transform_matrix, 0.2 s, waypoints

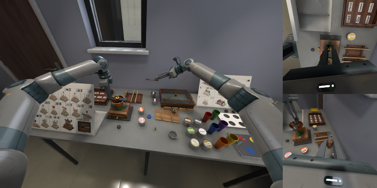R 854 -51 269, 32 75 -57, 92 -39 0, 27. L 673 306 186, 0 0 -100, 98 18 0, 13. Base. Camera 144 10 645, 78 8 -62, 10 -100 0
right matrix: 0.220 0.922 0.318 0.854 0.531 -0.387 0.754 -0.051 0.818 0.003 -0.575 0.269; gripper: 0.027
left matrix: -0.184 0.983 0.002 0.673 0.983 0.184 0.001 0.306 0.000 0.002 -1.000 0.186; gripper: 0.013
base: 0.000 0.000 0.000

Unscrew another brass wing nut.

right matrix: 0.220 0.922 0.318 0.854 0.529 -0.387 0.756 -0.052 0.820 0.002 -0.573 0.270; gripper: 0.000
left matrix: -0.552 0.834 0.000 0.673 0.834 0.552 0.001 0.306 0.001 0.001 -1.000 0.186; gripper: 0.000
